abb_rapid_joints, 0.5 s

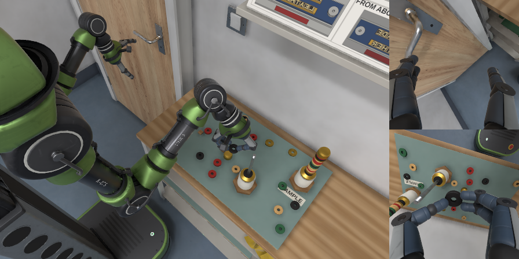R joints 6 3 125 -39 -101 -134, 463 -342 1033, 3 -7 -100, -34 94 -7, 19, tips 0 -18 129, 12 19 131, -12 18 131. L joints 9 0 121 18 -116 28, 530 258 997, 64 10 -76, -61 -53 -59, 126, tips 0 75 145, 12 -74 147, -12 -74 147. Torso joints 702. Base. Camera 80 -552 1775, 39 39 -83, 68 -73 -2
T_ROB_R: MoveAbsJ [6.5,3.2,124.5,-39.5,-100.9,-133.5], vmax, fine, tool0;
T_ROB_R: g_MoveTo 19.3;
T_ROB_R: Set_thumb [0.0,-18.2,128.9];
T_ROB_R: Set_index [11.5,18.5,130.9];
T_ROB_R: Set_middle [-11.5,17.9,130.7];
T_ROB_L: MoveAbsJ [8.7,-0.2,120.5,17.9,-115.6,28.1], vmax, fine, tool0;
T_ROB_L: g_MoveTo 126.1;
T_ROB_L: Set_thumb [0.0,75.2,145.4];
T_ROB_L: Set_index [11.5,-74.1,146.5];
T_ROB_L: Set_middle [-11.5,-74.1,146.5];
Set_torso [701.9];
Set_base [0.0,0.0,0.0];

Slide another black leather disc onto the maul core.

T_ROB_R: MoveAbsJ [14.6,12.2,122.7,-33.9,-100.5,-145.7], vmax, fine, tool0;
T_ROB_R: g_MoveTo 4.4;
T_ROB_R: Set_thumb [0.0,-8.3,123.0];
T_ROB_R: Set_index [11.5,10.5,126.9];
T_ROB_R: Set_middle [-11.5,9.8,126.7];
T_ROB_L: MoveAbsJ [8.7,-0.3,120.6,17.9,-115.6,28.1], vmax, fine, tool0;
Set_base [0.1,0.0,0.0];
